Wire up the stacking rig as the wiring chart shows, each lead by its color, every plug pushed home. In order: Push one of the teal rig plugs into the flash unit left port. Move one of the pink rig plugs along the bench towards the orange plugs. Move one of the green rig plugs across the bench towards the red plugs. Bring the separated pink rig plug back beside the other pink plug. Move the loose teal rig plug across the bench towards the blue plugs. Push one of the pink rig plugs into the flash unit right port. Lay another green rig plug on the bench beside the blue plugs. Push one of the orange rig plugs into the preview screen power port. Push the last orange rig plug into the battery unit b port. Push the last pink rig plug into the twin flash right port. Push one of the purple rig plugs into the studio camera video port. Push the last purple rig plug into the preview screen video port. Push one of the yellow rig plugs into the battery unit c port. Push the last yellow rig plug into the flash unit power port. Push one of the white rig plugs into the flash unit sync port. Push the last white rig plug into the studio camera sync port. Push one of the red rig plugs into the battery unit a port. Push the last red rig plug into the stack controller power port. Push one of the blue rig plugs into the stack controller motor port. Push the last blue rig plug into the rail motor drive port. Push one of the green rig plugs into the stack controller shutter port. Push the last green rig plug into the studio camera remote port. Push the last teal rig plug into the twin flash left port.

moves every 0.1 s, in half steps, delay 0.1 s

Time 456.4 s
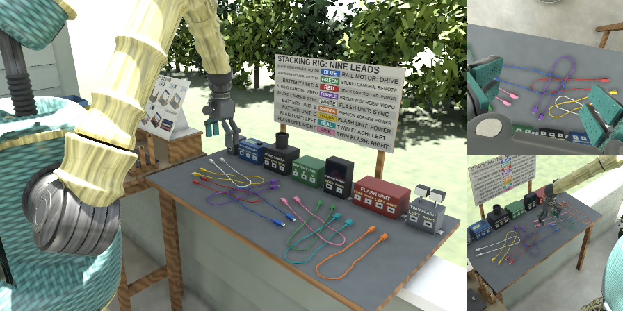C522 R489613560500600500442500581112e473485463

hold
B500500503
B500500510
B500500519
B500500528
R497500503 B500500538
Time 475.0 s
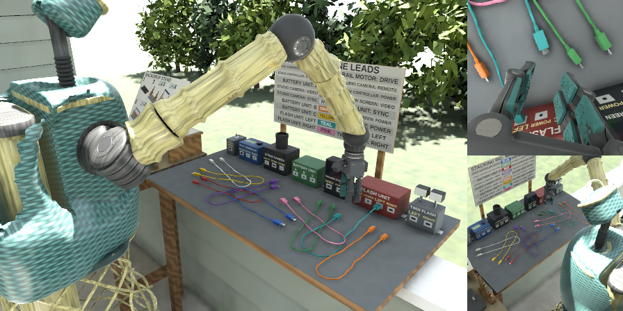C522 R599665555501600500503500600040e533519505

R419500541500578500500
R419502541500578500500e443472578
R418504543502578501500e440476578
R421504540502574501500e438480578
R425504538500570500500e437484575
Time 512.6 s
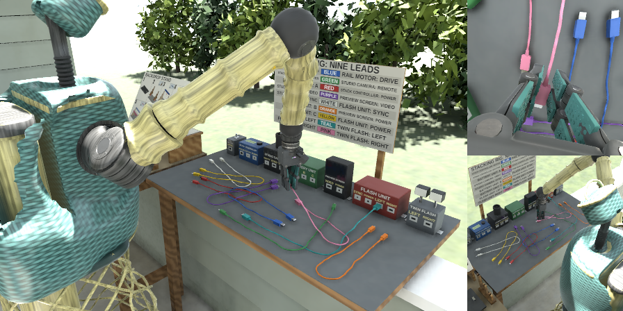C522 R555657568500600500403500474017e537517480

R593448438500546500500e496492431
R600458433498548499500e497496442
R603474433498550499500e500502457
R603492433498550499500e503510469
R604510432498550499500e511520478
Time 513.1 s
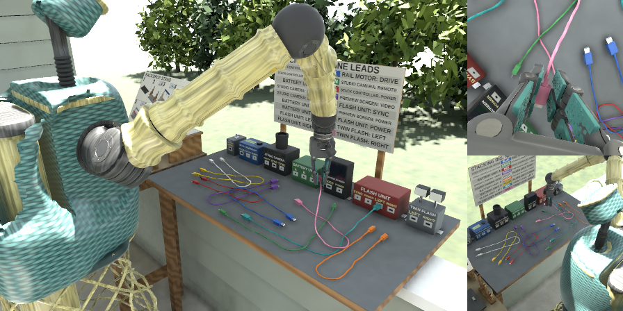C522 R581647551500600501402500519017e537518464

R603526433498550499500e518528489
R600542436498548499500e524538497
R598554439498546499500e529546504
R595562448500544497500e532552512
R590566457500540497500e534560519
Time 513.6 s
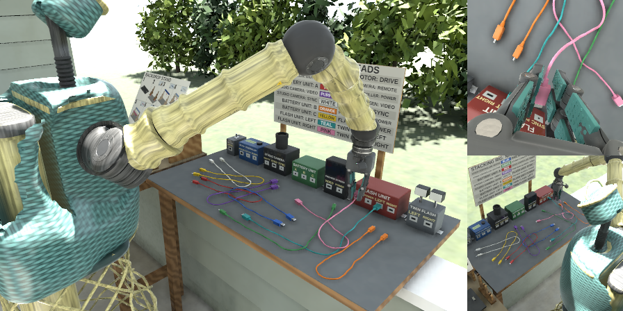C522 R609656533499600500420499560017e544529463

R578564477500528497500
R561558497500518497500
R541544511500510497500
R522530517
R509514513
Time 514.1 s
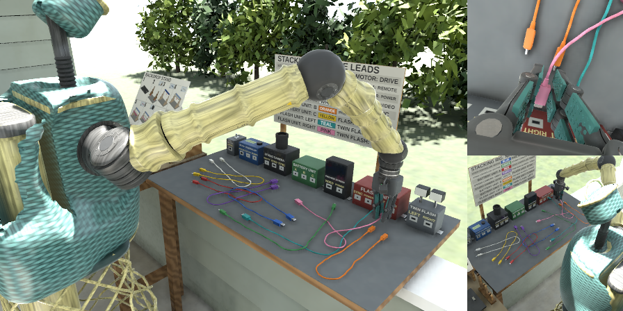C522 R626672530499600500434500575017e551543470

hold
hold
hold
hold
R504498511
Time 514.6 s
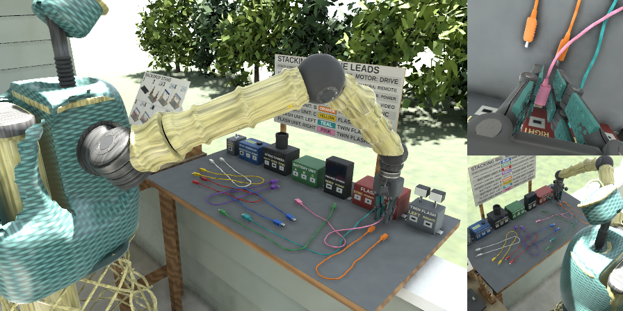C522 R627673531500600500434500575017e551543471

R510498522
R513498525
R514498523
R513498516
R509498511
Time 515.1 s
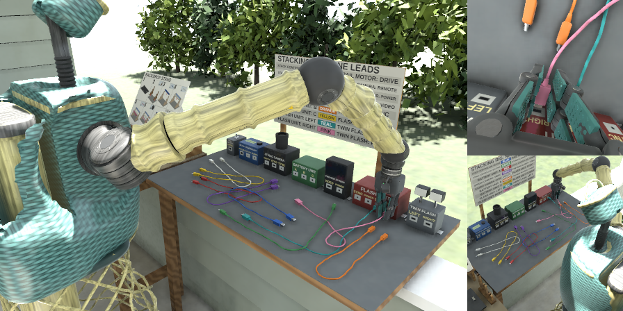C522 R631673536500600500434500575017e552546476

R508498509
R508498509
R509500511
R511500512
R512500513
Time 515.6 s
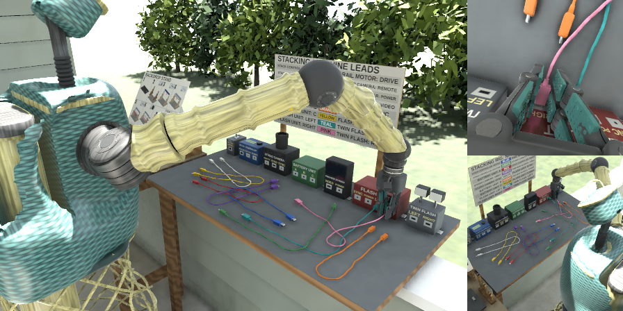C522 R632672538499600500433500575017e553548478

R514500515
R511500512
hold
hold
R503500503
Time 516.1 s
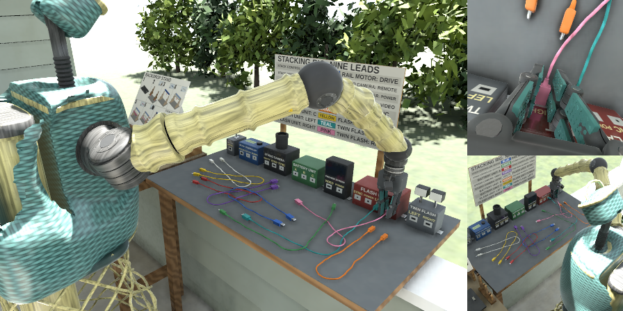C522 R633672538499600499433500575017e553549480

R498500499503500497514
R496500499501500498500
R496500499
hold
R497494497
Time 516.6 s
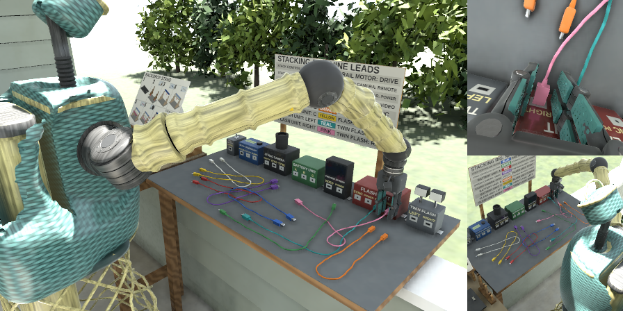C522 R633673538500600500433500574031e553548479

R492478493e496486483
R485462493500500500504e491472477
R470458501500496500500e487464481
R453468515500490500500e485462490
R431484540500480500500e485464503
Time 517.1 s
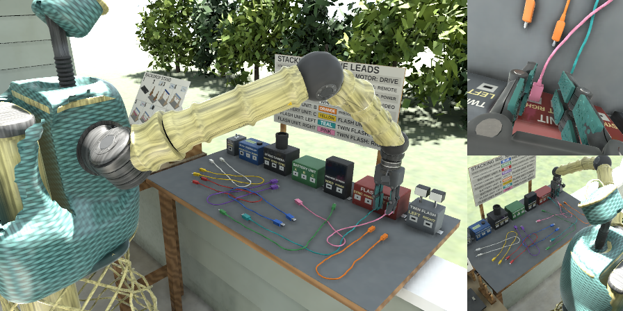C522 R627665538500600500431500572035e550540474

R411498560500472500500e484466518
R397506573499466502500e484468531
R395506576500466500500e486472535
R406508569500470500500e488480535
R423510555500476500500e491488532
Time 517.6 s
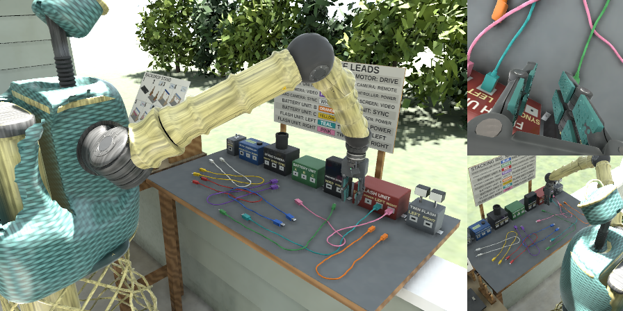C522 R601666556501600500413501549035e545532482

R445512539500484503500
R465514525500492503500
R483508514
hold
hold
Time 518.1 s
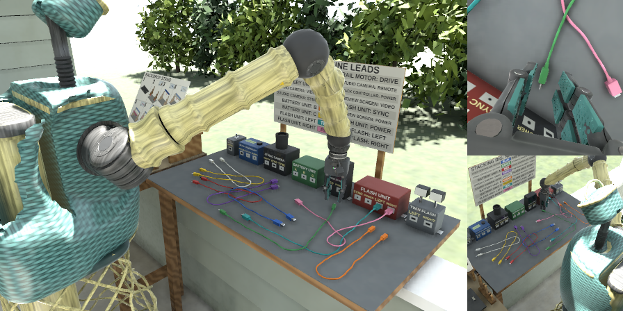C522 R592669563500600500409500542035e544531487

hold
R501516498500498500490
R503532500500496500500
R502534501
R502524501
